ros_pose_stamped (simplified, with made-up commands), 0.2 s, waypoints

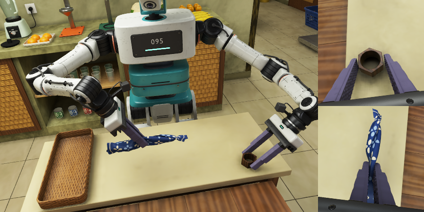R 490 -88 125, -5 50 -87, 100 10 0, 10. L 521 276 19, 6 -70 -71, -100 -8 0, 54. Base. Camera 1141 -35 694, -83 2 -55, 7 99 -8
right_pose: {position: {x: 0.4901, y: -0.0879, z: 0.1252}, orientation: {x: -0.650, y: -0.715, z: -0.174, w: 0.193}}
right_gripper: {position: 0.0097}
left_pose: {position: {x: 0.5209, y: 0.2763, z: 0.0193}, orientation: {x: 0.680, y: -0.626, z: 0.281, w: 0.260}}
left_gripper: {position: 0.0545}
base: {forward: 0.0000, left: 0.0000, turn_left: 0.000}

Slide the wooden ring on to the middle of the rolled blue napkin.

right_pose: {position: {x: 0.4900, y: -0.0880, z: 0.1255}, orientation: {x: -0.650, y: -0.715, z: -0.174, w: 0.193}}
right_gripper: {position: 0.0059}
left_gripper: {position: 0.0471}
base: {forward: -0.0002, left: 0.0000, turn_left: 0.000}
